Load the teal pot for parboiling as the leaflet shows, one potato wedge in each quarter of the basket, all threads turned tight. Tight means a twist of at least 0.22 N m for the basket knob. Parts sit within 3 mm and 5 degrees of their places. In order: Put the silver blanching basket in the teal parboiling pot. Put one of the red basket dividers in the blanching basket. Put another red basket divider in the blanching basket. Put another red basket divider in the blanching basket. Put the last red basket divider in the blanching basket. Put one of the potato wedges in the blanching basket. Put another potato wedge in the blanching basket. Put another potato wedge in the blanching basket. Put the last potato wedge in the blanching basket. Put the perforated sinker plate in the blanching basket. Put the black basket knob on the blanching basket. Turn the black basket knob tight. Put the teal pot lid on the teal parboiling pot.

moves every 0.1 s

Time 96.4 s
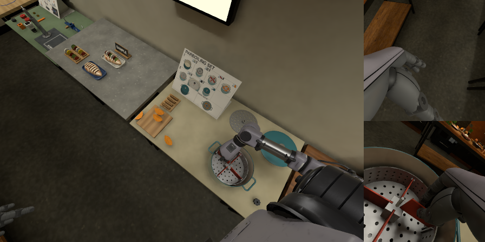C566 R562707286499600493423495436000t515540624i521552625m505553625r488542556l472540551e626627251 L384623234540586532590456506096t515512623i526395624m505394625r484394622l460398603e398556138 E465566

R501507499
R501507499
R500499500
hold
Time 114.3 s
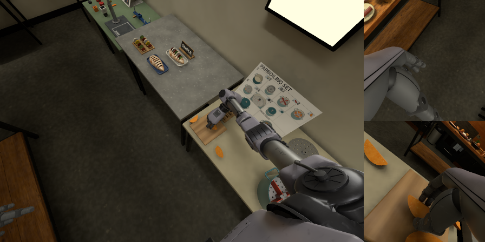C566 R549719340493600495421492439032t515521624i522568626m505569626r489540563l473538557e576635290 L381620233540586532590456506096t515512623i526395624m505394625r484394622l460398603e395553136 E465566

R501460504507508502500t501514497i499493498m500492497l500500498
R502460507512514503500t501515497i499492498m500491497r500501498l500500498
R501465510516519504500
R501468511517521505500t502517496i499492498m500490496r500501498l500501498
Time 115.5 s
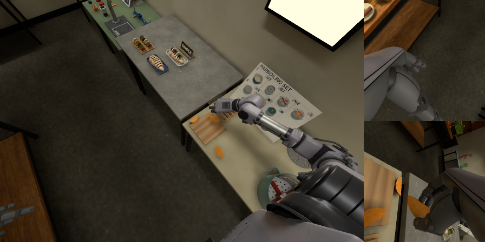C566 R549686351495587549400499493031t514522624i522567625m505568626r488543557l472540551e620623267 L381620233540586532590456506096t515512623i526395624m505394625r484394622l460398603e395553136 E465566

hold
hold
hold
B500500498
B500502494
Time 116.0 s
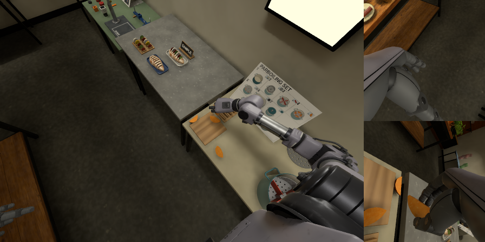C566 R550686351495587549400499493031t514522624i522567625m505568626r488543556l472540551e621623267 L381620233540586532590456506096t515512623i526395624m505394625r484394622l460398603e395553136 E465566

B500504486
B501506478
B502509470
B502511463
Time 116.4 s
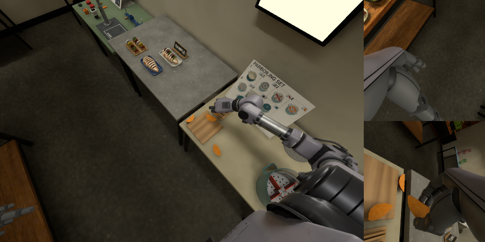C566 R552688353496587549400499494031t514522624i522567625m505568626r488543556l472540551e622624268 L382622237541586531590456504096t515512623i526395624m505394625r484394622l460398603e394555140 E465566

B502513455
B503515448
B504517442
B504518438
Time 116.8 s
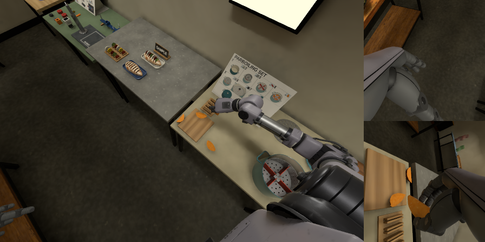C566 R553688352496587549400499495031t514522624i522567625m505568626r488543556l472540551e622624267 L382622238541586531590456504096t515512623i526395624m505394625r484394622l460398603e393555141 E465566

B504520433
B505521429
B505522423
Rm500487494 B505523420
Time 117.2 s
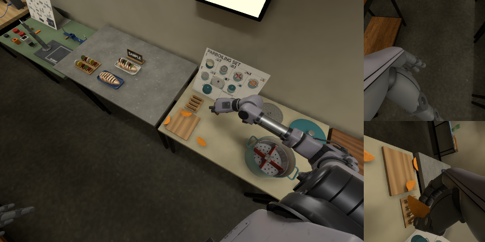C566 R555689351496587549400498496031t514522624i522567625m505568626r488543556l472540551e624626265 L383623237541586531590456503096t515512623i526395624m505394625r484394622l460398603e394556141 E465566

B505523419
B506524416
B506525415
B506524418
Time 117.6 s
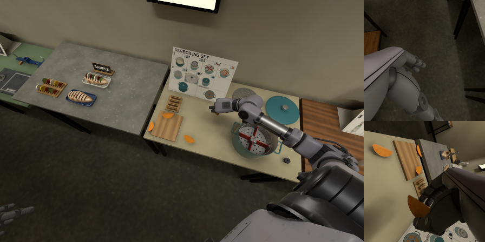C566 R556689350497587549400498497031t515522624i522567625m505568626r488543556l472540551e623625263 L383623239541586530590456502096t515512623i526395624m505394625r484394622l460398603e392556142 E465566

B506524418
B506523420
B505523420
B505522422
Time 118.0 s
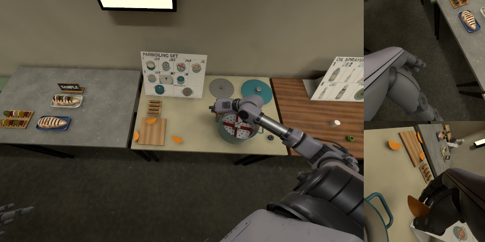C566 R554688349496587549400498496031t515522624i522567625m505568626r488543556l472540551e623624263 L382622236541586530590456503096t515512623i526395624m505394625r484394622l460398603e393554140 E465566

B505521426
B505520431
B504519436
B503517442
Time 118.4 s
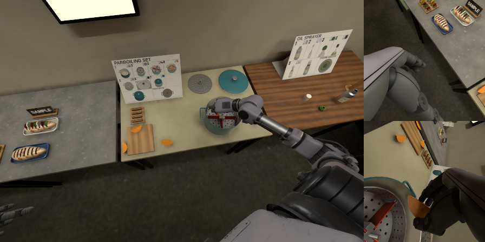C566 R554685354496587549400498494031t515522624i522567625m505568626r488543556l472540551e624621269 L384619239541586531590456504096t515512623i526395624m505394625r484394622l460398603e395552143 E465566

B503515447
B503513455
B502512462
B501509469
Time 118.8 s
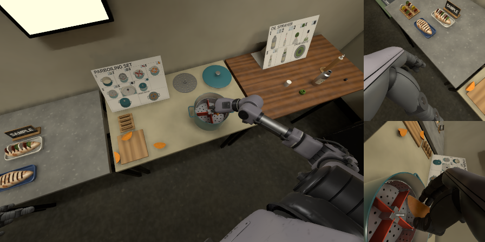C566 R553685355495587549400498494031t515522624i522567625m505568626r488543556l472540551e623622270 L384619238540586531590456505096t515512623i526395624m505394625r484394622l460398603e396552141 E465566

B501507476
B501504485
B501502493
hold
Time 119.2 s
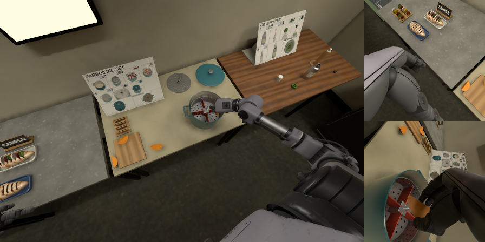C566 R552685355495587549400499492031t515522624i522567625m505568626r488543556l472540551e623622271 L384619236540586532590456506096t515512623i526395624m505394625r484394622l460398603e397552140 E465566

hold
hold
hold
R500501502494501501500
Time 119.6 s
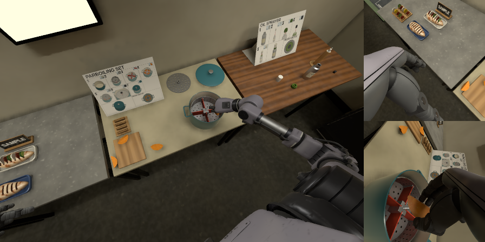C566 R552685355495588548400498493031t515522624i522567625m505568626r488543556l472540551e623622271 L384619236540586532590456506096t515512623i526395624m505394625r484394622l460398603e397552140 E465566

R499502504487503501500
R499502507481505502500
R499503507477506503500
R499503509474506503500
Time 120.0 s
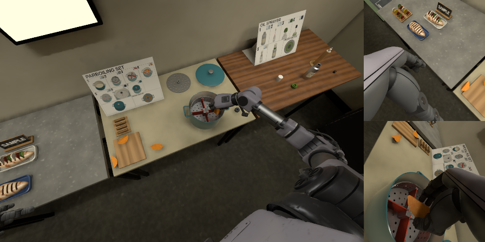C566 R552687357494598521400494501031t515522624i522567625m505568626r488543556l472540551e618623279 L384619236540586532590456506096t515512623i526395624m505394625r484394622l460398603e397552140 E465566

R499504509473506503500
R499508509473506503500
R499514508476505503500
R498525505485503502500
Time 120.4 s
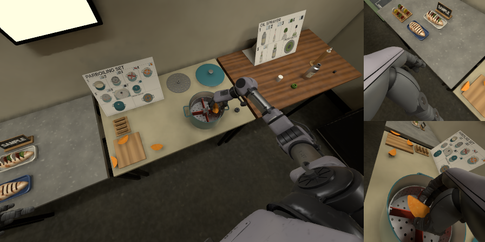C566 R551692359490598485401491512031t515522624i522567625m505568625r488543556l472540551e603627290 L384619236540586532590456506096t515512623i526395624m505394625r484394622l460398603e397552140 E465566

R499533502494501500500
R501537499
R500536500
R500531501
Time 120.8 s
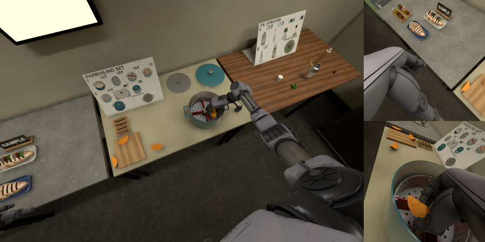C566 R551707359490598482401492512031t515522624i522567625m505568626r488543556l472540551e590631294 L384620236540586532590456506096t515512623i526395624m505394625r484394622l460398603e397552140 E465566

R500525501
R501513501
R500504500
hold
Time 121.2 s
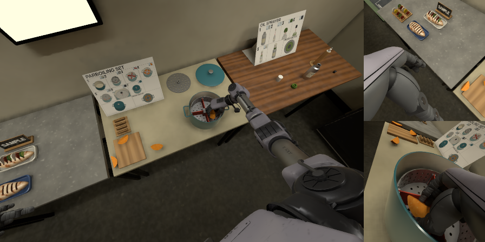C566 R551712359490598483401492512031t515522624i522567625m505568626r488543556l472540551e585631296 L384620236540586532590456506096t515512623i526395624m505394625r484394622l460398603e397552140 E465566

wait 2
R501500500
Rt502511498i500495499m500493497
Rt501500500i500499500m500499500
Rt500499500i500501500m500501500
